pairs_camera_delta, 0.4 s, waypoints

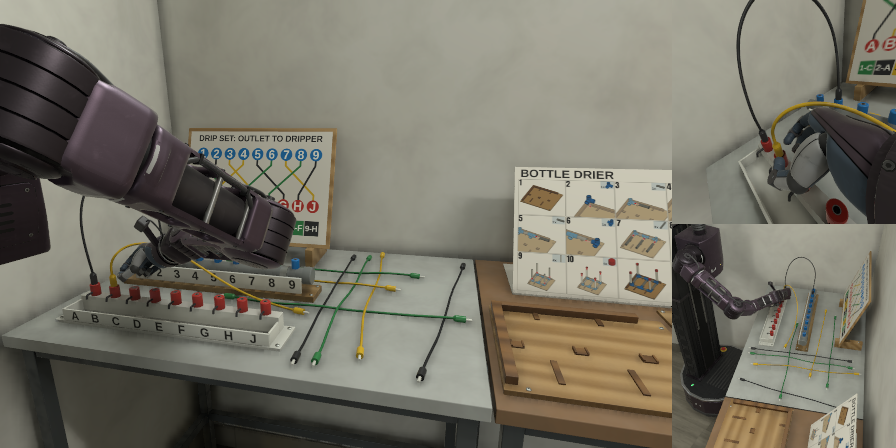R -437 103 878, -76 64 -6, -31 -28 91, 11, tips 14 23 90, 14 56 91, 5 37 62, -9 34 55, -18 33 50. Base. Camera 420, -1 -96 -27

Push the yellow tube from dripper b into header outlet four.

position x=+129 y=-8 z=-17 rotation rx=-1.6 ry=+17.4 rz=-20.4 grip=+1 thumb thumb_x=+0 thumb_y=+0 thumb_z=+0 index index_x=+0 index_y=+0 index_z=+0 middle middle_x=+0 middle_y=+0 middle_z=+0 ring ring_x=+0 ring_y=+0 ring_z=+0 little little_x=+0 little_y=+0 little_z=+0 | base forward=+0 left=+0 turn_left=+0.0
